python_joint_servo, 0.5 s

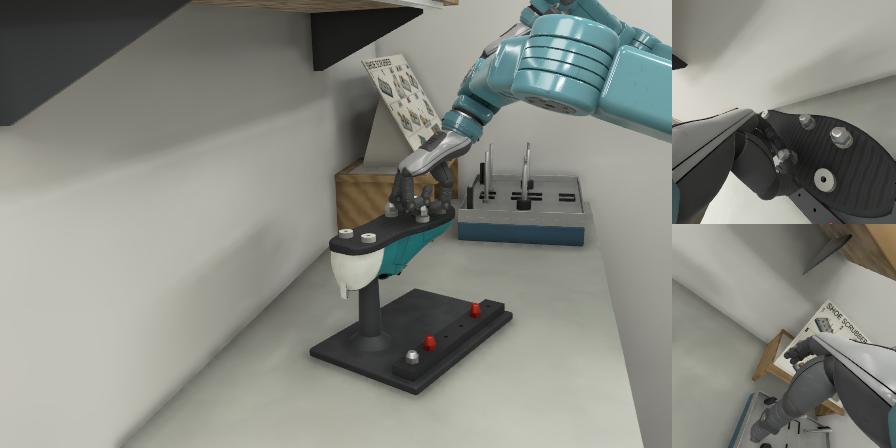R joints 118 41 -72 99 78 -98 55, 532 -196 354, 0 0 -100, 100 0 0, 96, tips 15 -12 123, 21 106 124, 4 106 125. L joints 125 34 -112 103 77 -95 116, 544 224 197, 0 -1 -100, -62 -78 0, 9, tips 18 -30 106, 18 -63 108, 7 -44 74. Torso joints 274. Base. Camera 197 1125 470, 47 -84 -28, -88 -48 -5
right.servo_j([2.062, 0.724, -1.252, 1.730, 1.360, -1.715, 0.954])
right.gripper.move(0.096)
right.move_thumb(0.015, -0.012, 0.123)
right.move_index(0.021, 0.106, 0.124)
right.move_middle(0.004, 0.106, 0.125)
left.servo_j([2.190, 0.594, -1.949, 1.796, 1.340, -1.665, 2.022])
left.gripper.move(0.009)
left.move_thumb(0.018, -0.030, 0.106)
left.move_index(0.018, -0.063, 0.108)
left.move_middle(0.007, -0.044, 0.074)
torso.move(0.274)
base.move(0.000, 0.000, 0.000)

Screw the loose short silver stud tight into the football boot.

right.servo_j([2.062, 0.725, -1.251, 1.730, 1.360, -1.714, 0.953])
left.servo_j([2.200, 0.655, -1.951, 1.865, 1.281, -1.572, 1.865])
left.gripper.move(0.004)
left.move_thumb(0.018, -0.032, 0.104)
left.move_index(0.019, -0.058, 0.105)
left.move_middle(0.007, -0.044, 0.071)
